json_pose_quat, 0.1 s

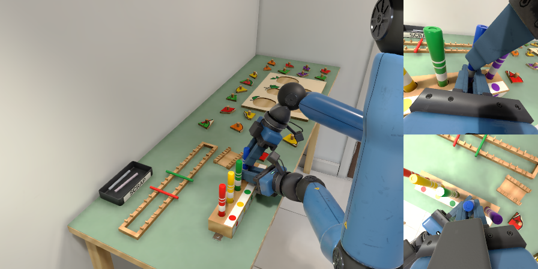R 465 71 114, 24 40 -88, 86 -51 0, 17. L 468 79 64, 95 8 -29, 8 -100 0, 17. Base. Camera -61 659 707, 66 -52 -54, -62 -78 -1
{"right": {"position": [0.465, 0.071, 0.114], "rotation": [0.119, -0.844, -0.478, -0.212], "gripper": 0.017}, "left": {"position": [0.468, 0.079, 0.064], "rotation": [0.025, -0.802, -0.032, -0.596], "gripper": 0.017}, "base": [0.000, 0.000, 0.000]}

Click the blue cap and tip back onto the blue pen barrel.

{"right": {"position": [0.464, 0.071, 0.110], "rotation": [0.118, -0.845, -0.478, -0.210], "gripper": 0.000}, "left": {"rotation": [0.024, -0.802, -0.032, -0.596], "gripper": 0.000}}
